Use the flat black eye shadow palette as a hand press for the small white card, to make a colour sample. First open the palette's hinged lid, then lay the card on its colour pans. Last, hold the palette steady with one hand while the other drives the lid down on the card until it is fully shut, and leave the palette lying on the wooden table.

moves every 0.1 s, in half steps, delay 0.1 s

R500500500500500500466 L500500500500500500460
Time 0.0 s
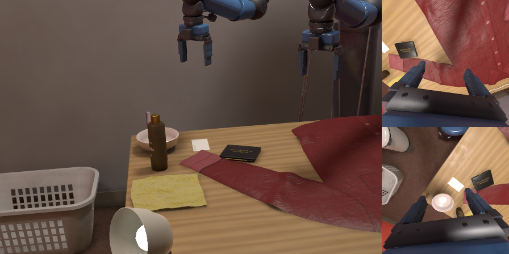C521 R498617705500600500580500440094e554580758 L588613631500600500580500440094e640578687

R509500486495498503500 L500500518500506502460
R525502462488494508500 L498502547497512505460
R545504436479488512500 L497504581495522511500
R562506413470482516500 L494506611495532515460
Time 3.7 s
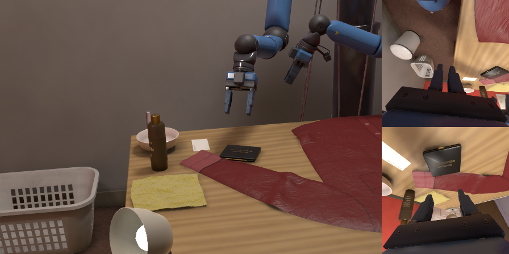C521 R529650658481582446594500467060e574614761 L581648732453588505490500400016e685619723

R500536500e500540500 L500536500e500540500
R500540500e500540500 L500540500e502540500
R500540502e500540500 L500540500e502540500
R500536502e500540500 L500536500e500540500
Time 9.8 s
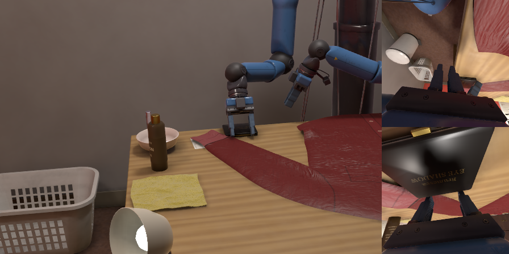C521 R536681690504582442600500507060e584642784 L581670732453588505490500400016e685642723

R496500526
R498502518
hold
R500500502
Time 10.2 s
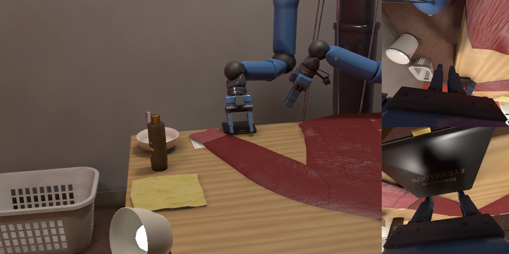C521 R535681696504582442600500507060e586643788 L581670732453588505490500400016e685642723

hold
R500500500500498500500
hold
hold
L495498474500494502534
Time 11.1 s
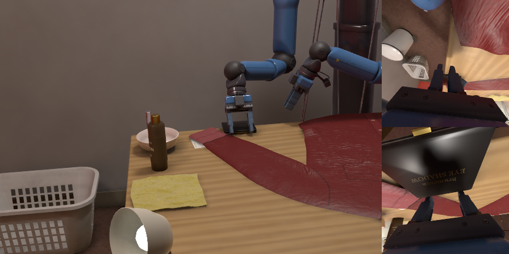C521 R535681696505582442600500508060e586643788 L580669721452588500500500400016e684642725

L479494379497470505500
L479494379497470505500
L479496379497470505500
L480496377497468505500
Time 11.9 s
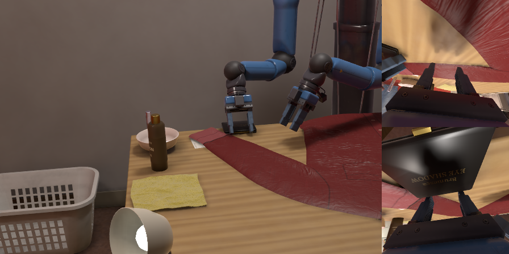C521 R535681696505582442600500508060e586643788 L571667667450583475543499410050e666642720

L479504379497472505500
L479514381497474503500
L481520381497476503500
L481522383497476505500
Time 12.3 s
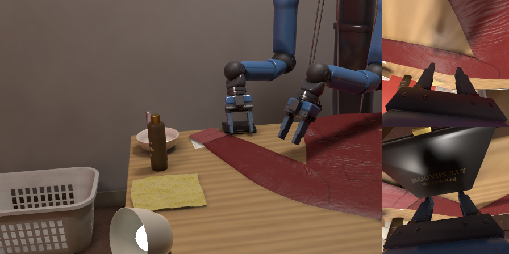C521 R535681696505582442600500508060e586643788 L567669641454581464561499421050e655640710

L483524390497478503500
L487530419497484503500
L492532453498490502500
R500500500 L496532481
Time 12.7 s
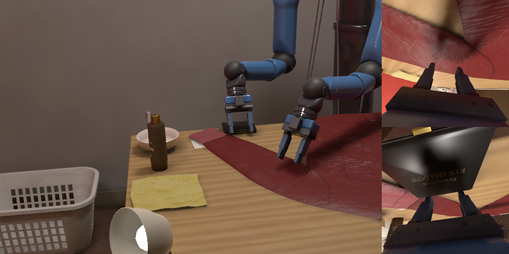C521 R535681696505582443600500508060e586643788 L563675618458579456572500431050e646635699

R500500498 L499526496
R501502496 L500520500
R499504496 L500512500
R498502491 L501506494500498500500
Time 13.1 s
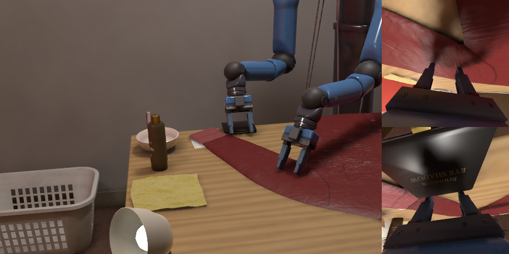C521 R535681695505582442600500508060e586643788 L563681615459579454574500432050e645634697

R498500483 L505506489
R495502468 L507506477502496500500
R491502455 L511506470502494500500
R489500446 L512506462500492500500
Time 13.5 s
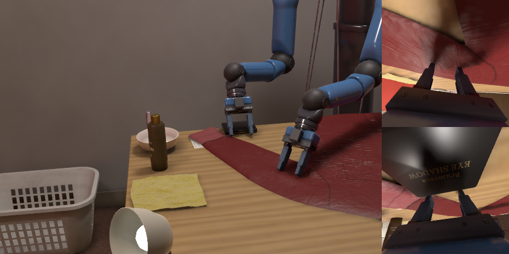C521 R534681692505582442600500508060e584642785 L564681613459579454575500434050e645633696

R489500440 L516506456500492498500
R487502436 L516506454500492498500
R485502435 L516506454500490500500
R487500436 L517506452500490500500
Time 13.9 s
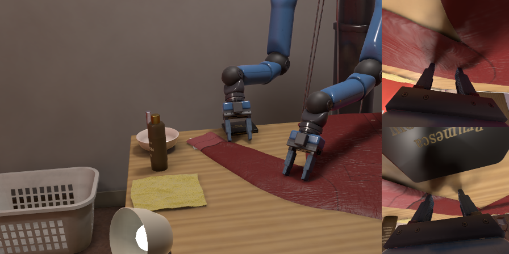C521 R532682679505582443600500508060e577641776 L566681604462579452579500438050e643631691

R488500434 L517506452500490498500
R486502433 L517506450500490498500
R485502435 L517506450500492500500
R487500436 L516506454500492500500
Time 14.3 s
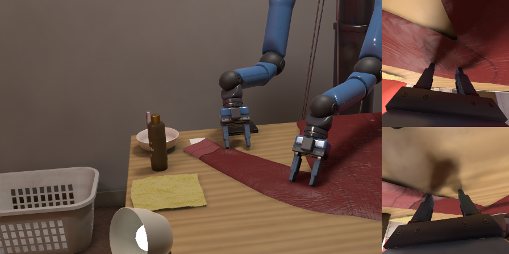C521 R529681664505582442600500508060e571638764 L570681594466579449583500444050e641627685

R489500438 L516506456500492498500
R488502442 L513506458502492498500
R489502448 L513506460502492500500
R491502457 L513506468500494500500
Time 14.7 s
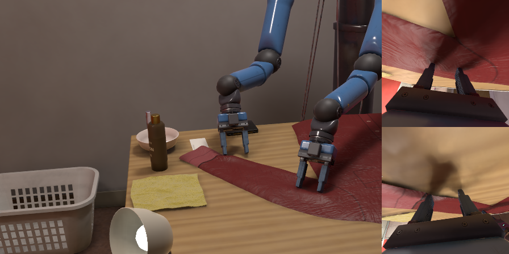C521 R526681651505582442600500508060e565632753 L573681585469579447586500449050e639622678

R493502466 L509506475500496498500
R496502481 L505506485500496498500
L503506495
hold
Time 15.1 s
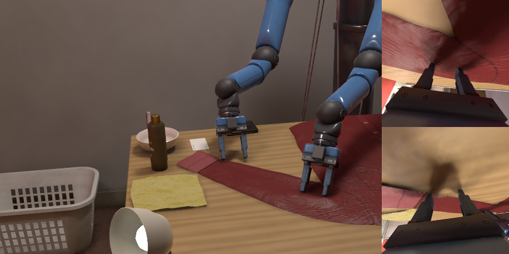C521 R525681644505582442600500508060e563628746 L575681579471579446588500453050e638619674

hold
R500494500 L502498500500500500490
R502484502 L503486503500500500490
R500470510 L505464513502500498490
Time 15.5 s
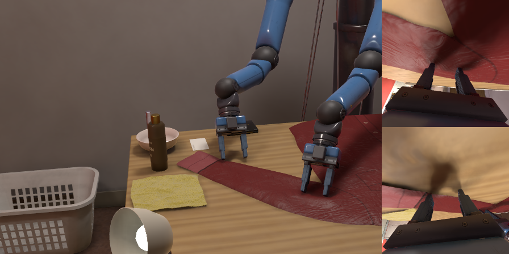C521 R525681644505582443600500508060e563628746 L575681579471579445588500453050e638619675

R501460523 L506446528500502498473
R507466544 L506448557500508500500
R513480564 L506460587500516498500
R516492577 L504476613501524496500
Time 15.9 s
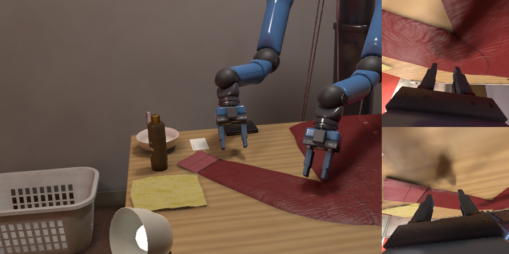C521 R526674651505582443600500508060e564631751 L576671588469579447586500449040e642625681

R519500582 L503488628503530497500
R520504584 L502496633503532497500
R520504584 L502496633503532495500
R520504584502502500500 L502496633503532495500
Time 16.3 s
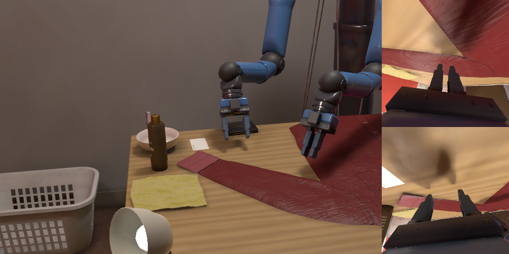C521 R530674669505582442600500508060e571638766 L577668616461581456573498432016e651636698

R521504582 L502496633503530497500
R520506578 L502496633503530497500
R516510569 L501496635503532495500
R510518547 L501498635503534495500
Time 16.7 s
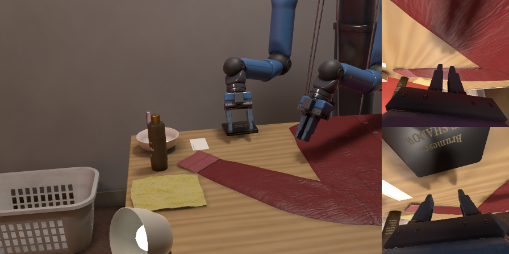C521 R534675687504582443600500507060e580642780 L577666645455583467556497417016e661641713

R504526528 L502498633503532497500
R501524515 L502496633505532497500
R500518508 L501496635505532495500
L501496635503532495500
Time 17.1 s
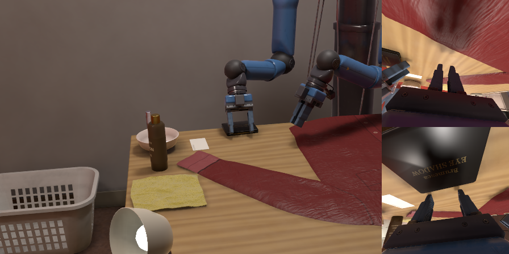C521 R535680693504582443600500507060e585643786 L578665674451585480534497406016e671643722

R500502500 L501498635503532497500
L503504634503532497500
R500500500 L503510634503532495500
L504516632505530495500
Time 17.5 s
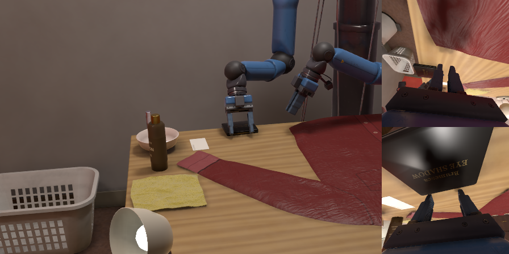C521 R535680693504582443600500507060e585643786 L579665703451587492512497401016e679642726

L505520628505530497500
L506520606503524497500
L504514577503518497500
L501508541
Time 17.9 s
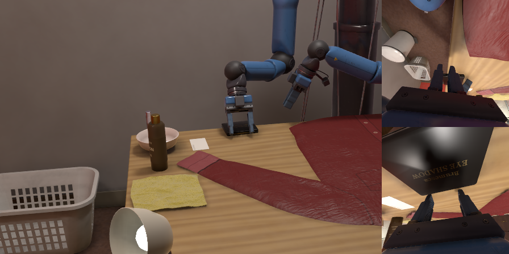C521 R535680693504582443600500507060e585643786 L580669727453588502493499400016e683642724

hold
hold
hold
R500500500
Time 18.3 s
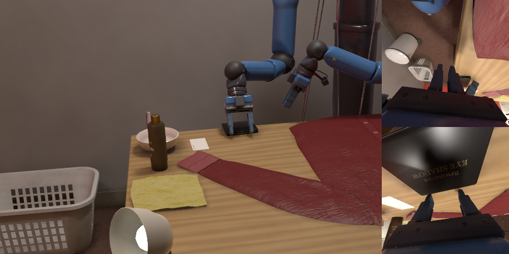C521 R535680693504582443600500507060e585643786 L580670731454589505490500400016e683642723

R500502498
R500506498
R501508496
R501510496
R499510496
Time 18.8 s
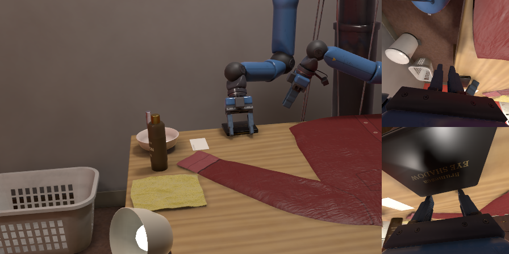C521 R535682693504582443600500507060e585643786 L580670731454588505490500401016e683642723

R500500500
hold
hold
hold
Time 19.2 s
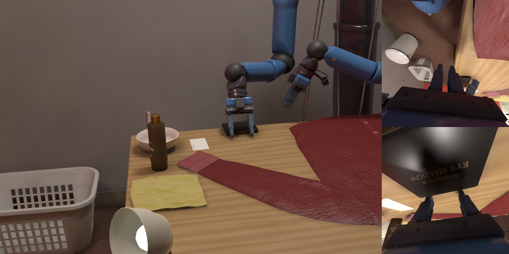C521 R535682692504582443600500507060e585643786 L580670731454588505490500400016e683642724

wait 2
R502498502498500500500
R505496505
R504496509
R502498511500498500500
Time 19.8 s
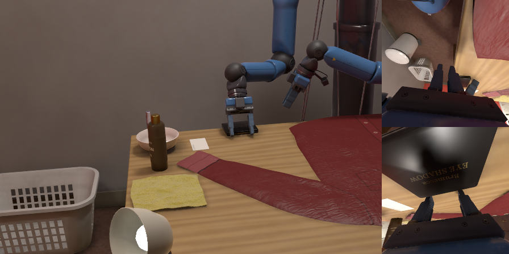C521 R536682693504582443600500507060e585643787 L580670731454588505490500400016e683642723

R500498510
R500500510
hold
hold
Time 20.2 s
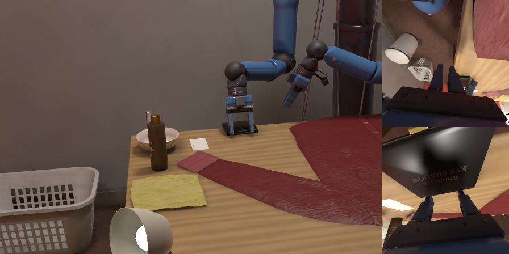C521 R536681695505582442600500508060e586643788 L580670731454588505490500401016e683642723

R500500500
hold
R500498500498500500500
R502484502494498499500
R502472509488494497500
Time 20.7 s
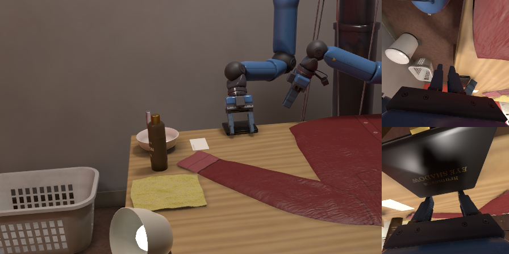C521 R536681695505581442600500508060e587643788 L580670731454588505490500401016e683642723

R497470532478488497500
R489476561470484496500 L498500500
R480484584467482493500 L484508500
R475494597465482492500 L465518501500498500500
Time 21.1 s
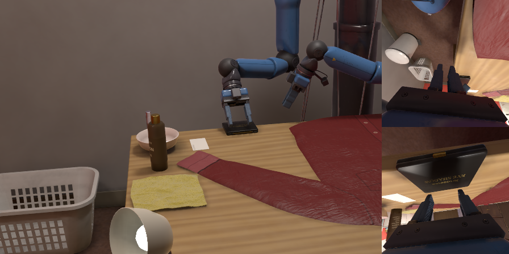C521 R534675705514569429598499518060e591643792 L579670731454588505490500401016e683642723

R472500598463484492500 L443530500500496500500
R472508592463488492500 L428538501500494500500
R470532573463492490500 L426538500
R471554549465494490500 L433534498500496500500
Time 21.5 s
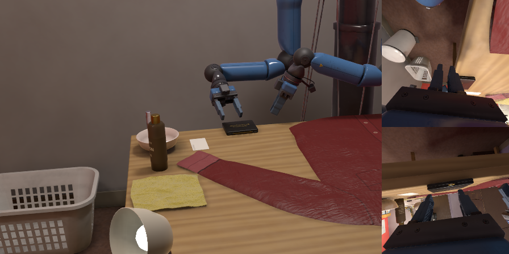C521 R528676726525546415596500528060e592642790 L566677731454588503493500400016e673643724

R480554516471496494500 L446530496
R492542490478498497500 L460524497
R499522477485500501500 L472516498
R505508477 L480510498
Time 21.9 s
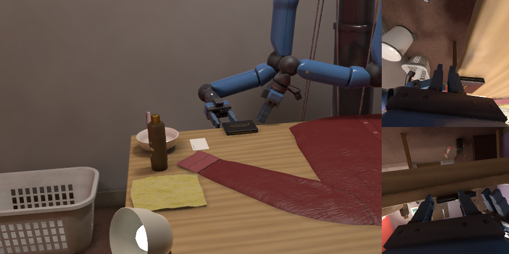C521 R524685728529527408595502531060e582642789 L556683730454589503495500400016e662642725

R506502483 L488506497
R505500489500500500500 L490502500
R503500495 L490500500
R506500499 L492498500
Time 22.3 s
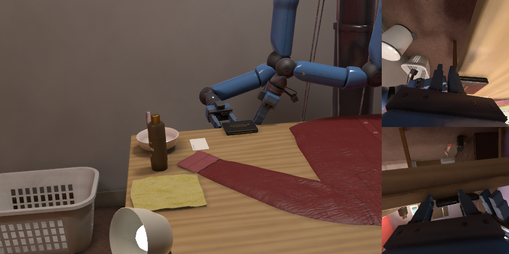C521 R525686724529524407595503531060e582642788 L552685730454589503495500400016e659641725

R510498500 L492498498
R512498501 L490496498
R514500501500498500497 L486494499
R518500502500498498500 L484492499
